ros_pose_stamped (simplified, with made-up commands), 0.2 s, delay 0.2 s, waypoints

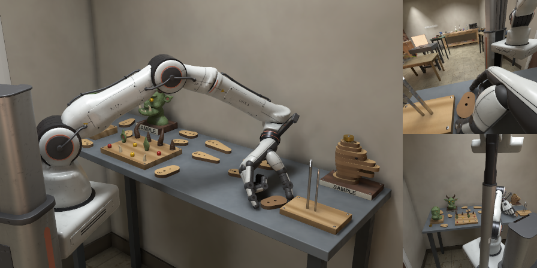R 268 -566 878, -49 -46 -73, -69 72 1, 64, tips 24 8 177, 22 124 178, 9 62 105, -14 57 94, -30 55 85. Base. Camera -905 -747 1513, 89 30 -35, 32 -95 -1
pose: {position: {x: 0.2683, y: -0.5658, z: 0.8784}, orientation: {x: 0.348, y: -0.864, z: 0.132, w: 0.340}}
gripper: {position: 0.0637}
thumb: {thumb_x: 0.0239, thumb_y: 0.0083, thumb_z: 0.1766}
index: {index_x: 0.0220, index_y: 0.1243, index_z: 0.1784}
middle: {middle_x: 0.0087, middle_y: 0.0622, middle_z: 0.1053}
ring: {ring_x: -0.0140, ring_y: 0.0570, ring_z: 0.0936}
little: {little_x: -0.0299, little_y: 0.0553, little_z: 0.0846}
base: {forward: 0.0000, left: 0.0000, turn_left: 0.000}

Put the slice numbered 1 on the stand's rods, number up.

pose: {position: {x: 0.2672, y: -0.5659, z: 0.8774}, orientation: {x: 0.349, y: -0.864, z: 0.127, w: 0.340}}
gripper: {position: 0.0471}
thumb: {thumb_x: 0.0214, thumb_y: 0.0206, thumb_z: 0.1766}
index: {index_x: 0.0213, index_y: 0.1116, index_z: 0.1776}
middle: {middle_x: 0.0087, middle_y: 0.0615, middle_z: 0.1051}
little: {little_x: -0.0299, little_y: 0.0557, little_z: 0.0844}
base: {forward: -0.0006, left: 0.0002, turn_left: 0.000}
